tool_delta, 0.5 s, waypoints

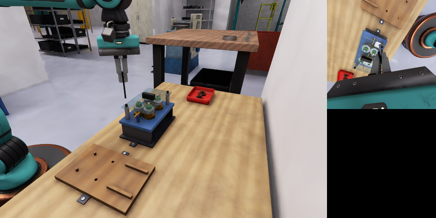R -126 179 512, 0 100 0, -98 0 -21, 4. Camera 412, 0 49 87, 100 0 0

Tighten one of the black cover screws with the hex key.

R500501509500500500496
